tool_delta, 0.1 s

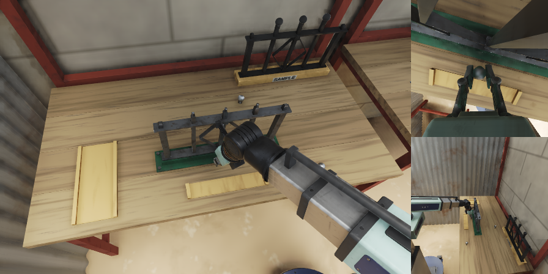R 75 701 343, -13 96 24, 88 0 48, 25. Base. Camera 761, 2 85 52, 100 -3 0

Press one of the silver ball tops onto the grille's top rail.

R517495437506500480476
